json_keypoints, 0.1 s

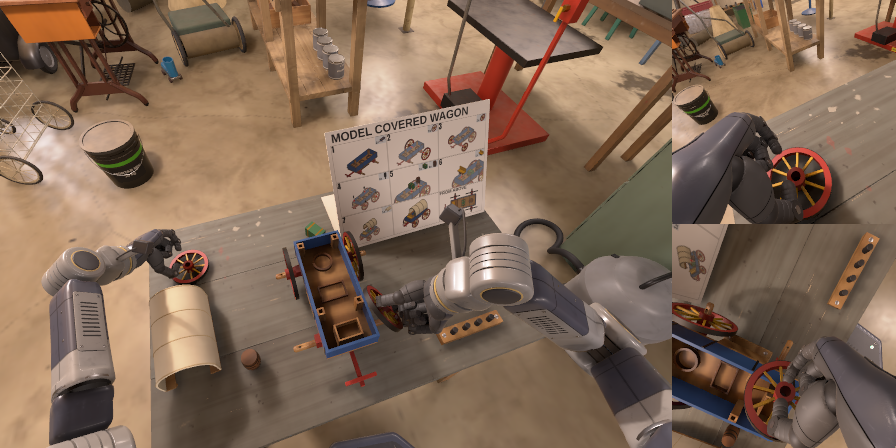R 406 0 179, 13 82 -56, 8 -57 -82, 9, tips 17 29 107, 18 62 109, 7 45 62, -10 43 56, -22 42 51. L 640 413 46, 2 -41 -91, -100 -5 0, 20, tips 16 -22 106, 17 -71 108, 6 -44 74, -10 -41 66, -21 -39 60. Base. Camera 204 122 731, 57 -10 -81, -16 -99 2
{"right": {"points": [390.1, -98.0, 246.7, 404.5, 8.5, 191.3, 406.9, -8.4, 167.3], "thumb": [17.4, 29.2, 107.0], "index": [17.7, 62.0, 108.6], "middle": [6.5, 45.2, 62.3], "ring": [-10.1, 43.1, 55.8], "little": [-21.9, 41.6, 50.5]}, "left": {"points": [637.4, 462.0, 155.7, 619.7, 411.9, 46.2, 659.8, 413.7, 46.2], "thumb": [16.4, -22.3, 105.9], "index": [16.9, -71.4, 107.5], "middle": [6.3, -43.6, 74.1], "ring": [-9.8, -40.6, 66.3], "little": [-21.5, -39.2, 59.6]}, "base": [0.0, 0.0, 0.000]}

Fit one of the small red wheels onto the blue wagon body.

{"right": {"points": [387.5, -136.4, 215.6, 406.1, -27.1, 168.7, 405.8, -36.5, 151.1], "thumb": [17.4, 31.2, 104.5], "index": [19.7, 53.5, 103.6], "middle": [6.6, 44.4, 62.9], "ring": [-10.4, 42.7, 55.5], "little": [-21.2, 40.7, 51.1]}, "left": {"points": [637.4, 462.2, 155.6, 619.6, 412.1, 46.2, 659.8, 413.9, 46.2], "thumb": [16.5, -22.6, 105.4], "index": [17.0, -70.9, 108.1], "middle": [6.3, -43.6, 73.8], "ring": [-9.8, -40.6, 66.4], "little": [-21.4, -38.6, 59.0]}, "base": [-0.2, -0.2, 0.000]}
